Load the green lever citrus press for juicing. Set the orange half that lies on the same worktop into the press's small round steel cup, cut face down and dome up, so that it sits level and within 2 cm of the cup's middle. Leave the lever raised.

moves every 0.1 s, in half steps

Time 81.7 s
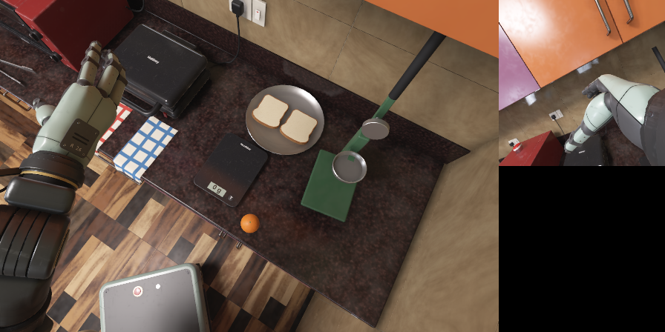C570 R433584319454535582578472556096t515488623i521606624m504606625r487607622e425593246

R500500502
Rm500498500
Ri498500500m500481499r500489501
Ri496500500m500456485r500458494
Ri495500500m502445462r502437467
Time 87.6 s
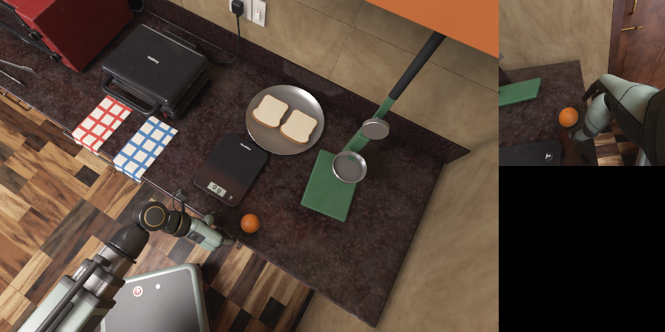C570 R485705282551577538559500420044t515506624i515587625m506544575r490540566e427664263

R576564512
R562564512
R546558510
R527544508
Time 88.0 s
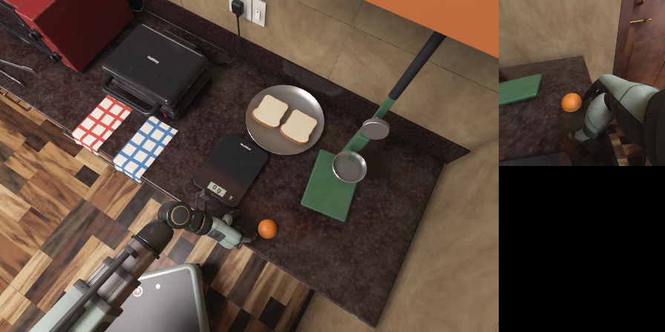C570 R496716284551577537559500419044t515506624i515587625m506544575r490540566e437673266

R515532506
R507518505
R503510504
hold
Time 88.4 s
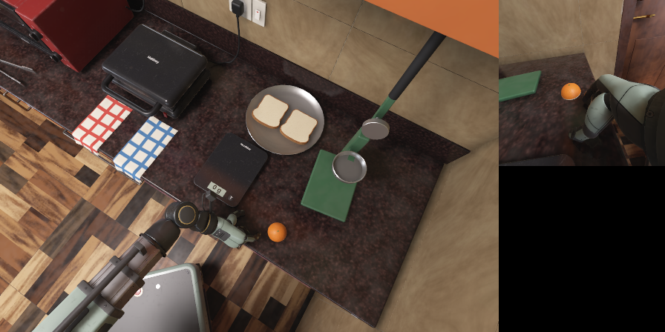C570 R498720284552577537559500419044t515506624i515587625m506544575r490540566e439676267

hold
hold
R506486497
R517474494500498500500
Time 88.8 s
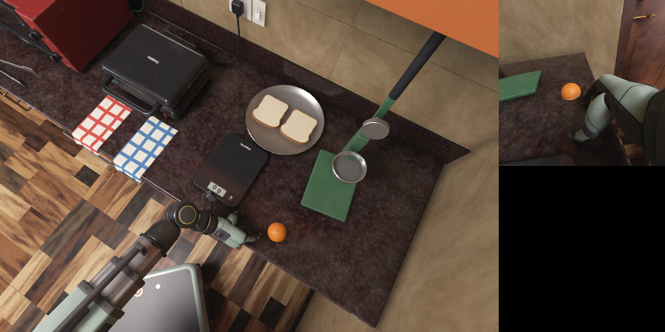C570 R498720284551577537559500419044t515506624i515587625m506544575r490540566e439676267

R542466482
R565470473502496498500
R581484469
R583500471
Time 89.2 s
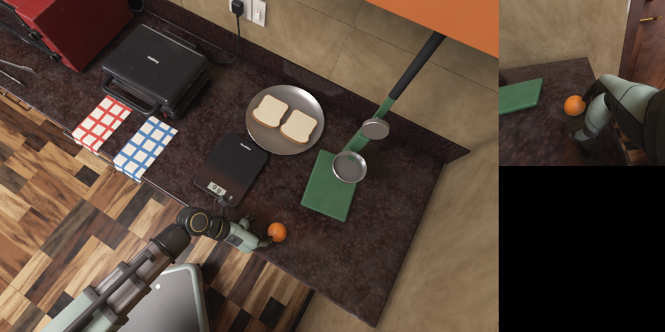C570 R509716280551577539560500420044t515506624i515587625m506544575r490540566e446673263

R572516478
R554524485
R535524491
R520520497
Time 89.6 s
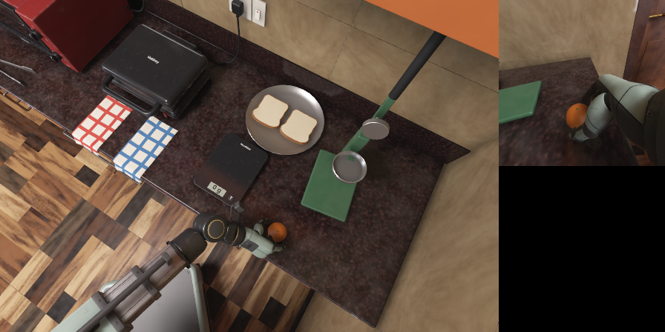C570 R518719277551577539560500420044t515506624i515587625m506544575r490540566e455676261

R508512501
R503508504
hold
R500500502500498500500
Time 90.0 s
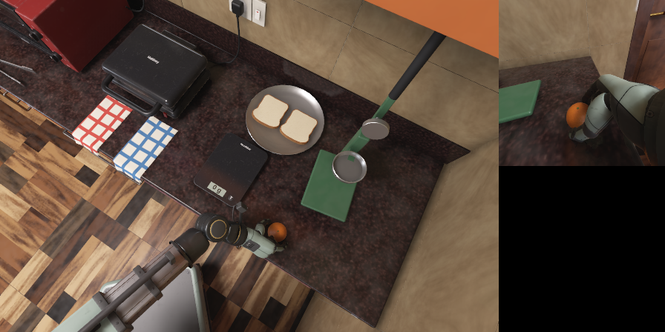C570 R518721277551576539560500420044t515506624i515587625m506544575r490540566e456677261

hold
hold
hold
Rt500501500i500497500
Rt500504500i500494500
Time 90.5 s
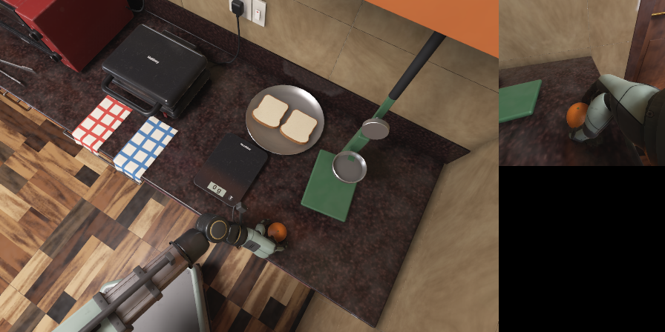C570 R518721277551576539561500421043t515507624i515586625m506544575r490540566e456677261

hold
Rt500504500i500495500
Rt500504500i500495500
Rt500504500i500495500
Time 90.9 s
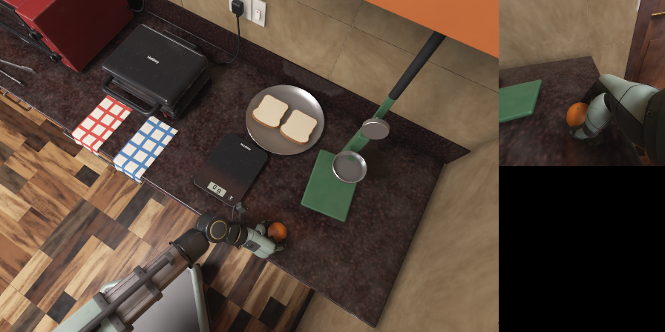C570 R518721277551576539561500421034t515512624i515578625m506544575r490540566e456677261

Rt500504500i500495500
Rt500504500i500496500
Rt500504500i500495500
Rt500504500i500496500
Rt500501500i500499500
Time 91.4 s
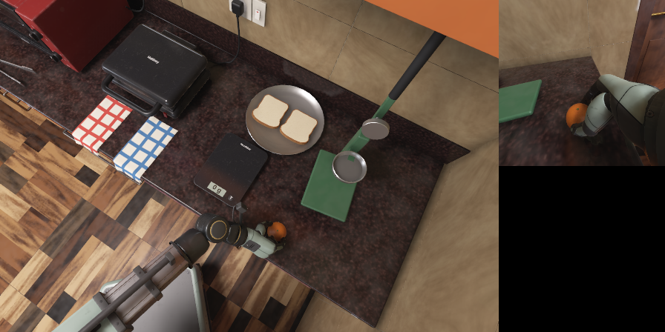C570 R518721277551576539561500421027t515517624i515574625m506543574r490540565e456677261

Rt500508499i500493499m500500499r500500499
Rt501515497i502485497m500500497r500500497
Rt501520496i502480495
Rm500500497r500500497
Rt501520496i502480495m500500497r500500497
Rt501521496m500500497
Rm500500497r500501497
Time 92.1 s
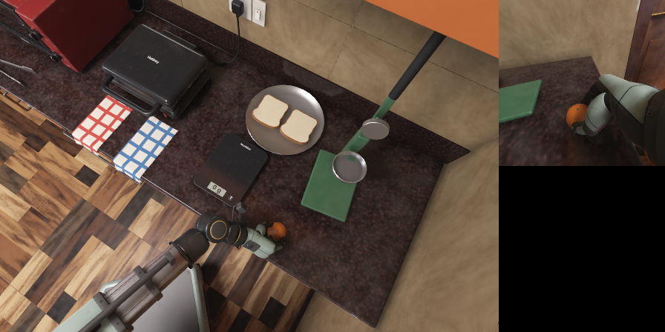C570 R518721277551576539561500421023t515519624i515571625m506544569r490540560e456677261

Rm500500497
hold
Ri502480495m500500497r500501498
hold
R500496500
R500492500m500501498r500501498
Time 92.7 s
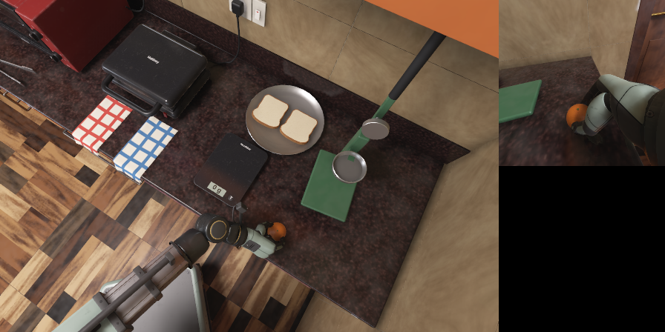C570 R518720277551576539561500421023t515519624i515571625m506544565r490542557e456677261

R498490500
R498486502
R498484502
R501476504
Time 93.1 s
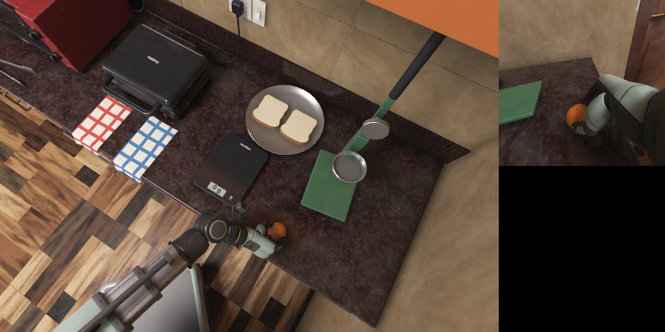C570 R518719277551576539561500421023t515519624i515571625m506545563r490543555e456676261

R503464504
R507446507
R511428511
R521406519500498498500
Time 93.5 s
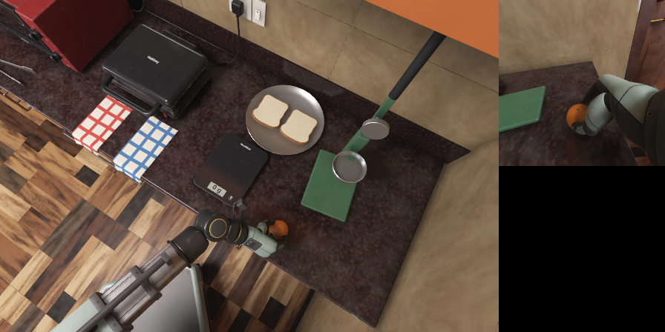C570 R519711278551577539561500421023t515519624i515571625m506545563r490543555e457670262

R530390528500496498500
R543378539500492498500
R555376547502490498500
R564378556502490498500
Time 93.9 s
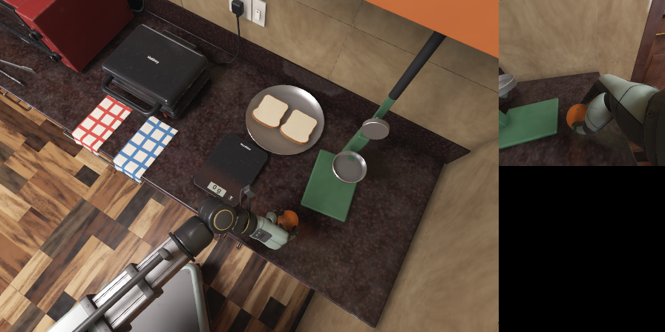C570 R526693284550576541564500423023t515519624i515571625m506545563r490543555e462655265

R571386561502488498500
R576394569500488498500
R582402572500490498500
R580412570500492498500
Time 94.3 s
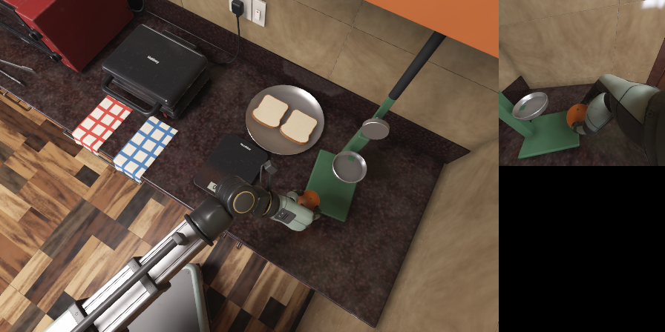C570 R538675294548576544568500427023t515519624i515571625m506545563r490543555e474640273

R571428563
R555446549
R539466535
R523480521
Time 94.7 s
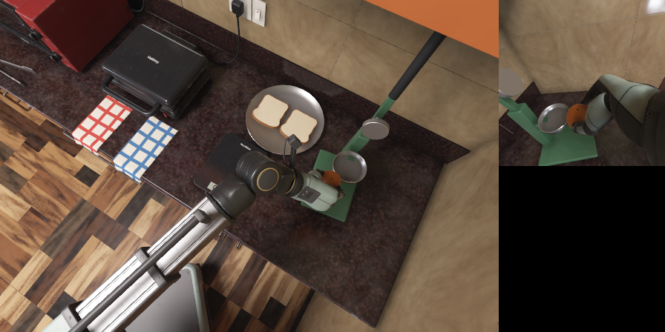C570 R548665303547576545570500428023t515519624i515571625m506545563r490543555e484632281

R512490513
R505494505
hold
hold
